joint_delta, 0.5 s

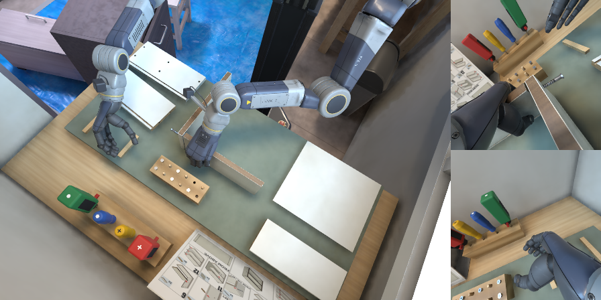R joints 69 47 -79 79 55 -45 69, 603 -289 128, 35 70 -62, 70 -64 -32, 55, tips 15 12 125, 21 82 125, 4 82 125, -12 82 122, -27 84 109. L joints -12 40 -50 68 4 -72 48, 516 -94 65, -5 1 -100, -98 21 5, 9, tips 16 -32 123, 22 -56 125, 3 -56 124, -12 -56 121, -28 -55 109. Torso joints 681. Base. Camera 762 39 840, -35 -7 -93, -38 92 7

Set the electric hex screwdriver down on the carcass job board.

R441511476477145712370501t500500500i501500500m500500500r500500500l500500500 L499499500498500501502491t502461480i497525487m502517490r501506497l500501500 B500500500
